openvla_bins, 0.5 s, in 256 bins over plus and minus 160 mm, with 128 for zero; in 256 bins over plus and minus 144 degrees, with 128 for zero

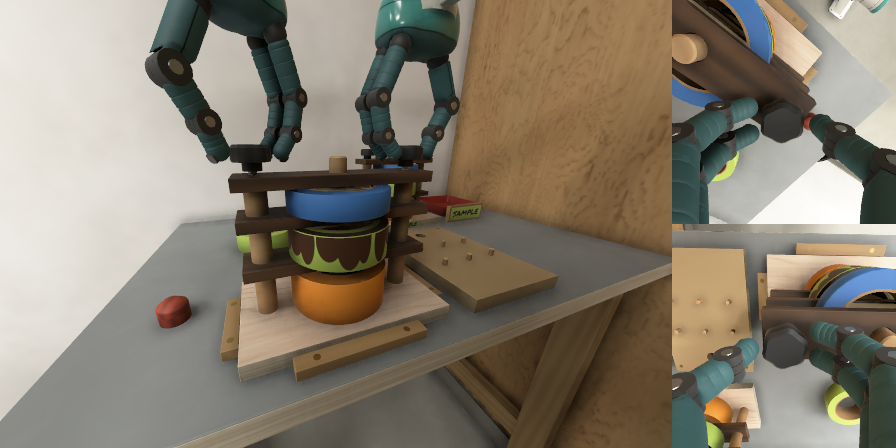R 83 -90 257, 1 95 32, -91 14 -39, 39, tips 0 -28 146, 12 27 147, -12 27 147. L -79 -73 200, -1 95 31, -57 26 -78, 39, tips 0 29 146, 12 -28 147, -12 -27 147. Base. Head -25 18. Camera 1011, 0 -95 -32

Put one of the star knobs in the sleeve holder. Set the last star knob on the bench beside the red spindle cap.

128 128 128 128 115 124 24 128 138 126 128 121 127 128 119 126 128 128 128 128 115 124 23 128 116 125 128 138 126 128 138 126 128 128 128 128 128
